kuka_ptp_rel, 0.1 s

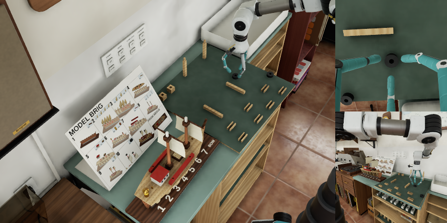R joints 73 84 -97 77 -87 66 -128, 418 -598 867, 0 0 -100, 52 -86 0, 47, tips 0 -30 200, 25 15 199, -26 15 199. Torso joints 438. Base. Camera 366 709 2112, 19 -62 -76, -97 -23 -6

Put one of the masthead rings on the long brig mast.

PTP_REL {A1 -0.48, A2 0.06, A3 -0.19, A4 -0.18, A5 0.51, A6 -1.03, A7 -0.43}
